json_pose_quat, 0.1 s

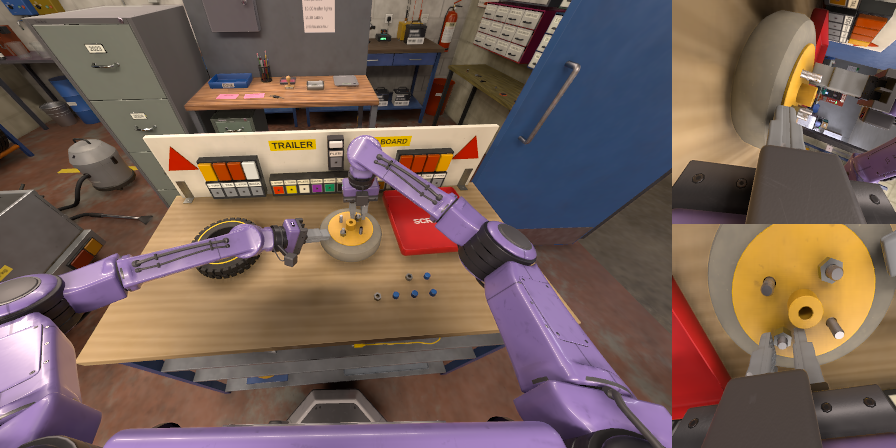R 608 -74 77, 0 -1 -100, -5 100 -1, 22. L 538 27 67, 37 -85 -36, 14 -33 93, 0. Base. Head -1 48. Camera 127 -1 568, 67 -1 -74, -1 -100 0
{"right": {"position": [0.608, -0.074, 0.077], "rotation": [0.002, -0.024, 1.000, -0.003], "gripper": 0.022}, "left": {"position": [0.538, 0.027, 0.067], "rotation": [0.552, 0.808, 0.167, 0.117], "gripper": 0.000}, "base": [0.000, 0.000, 0.000], "head": [-0.014, 0.839]}

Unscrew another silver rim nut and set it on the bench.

{"right": {"position": [0.608, -0.079, 0.076], "rotation": [0.001, 0.282, 0.959, 0.001]}, "left": {"position": [0.538, 0.027, 0.061], "rotation": [0.547, 0.812, 0.168, 0.115]}}
